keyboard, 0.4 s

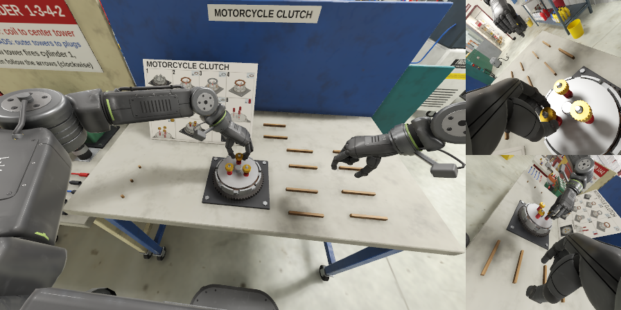R 287 357 264, 0 100 0, -90 0 44, 27, tips 13 12 105, 12 66 105, 5 37 62, -8 34 55, -18 33 50. L 17 410 364, 0 100 0, -99 0 12, 19, tips 18 -25 104, 20 -58 106, 4 -56 106, -8 -36 47, -18 -35 43. Base. Camera 508, 0 75 66, 100 0 0

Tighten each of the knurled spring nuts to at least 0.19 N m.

L> r1 z12 thumb -3 6 0 index 0 -5 -1 middle 1 -7 -1 ring 0 1 4 little 0 1 3
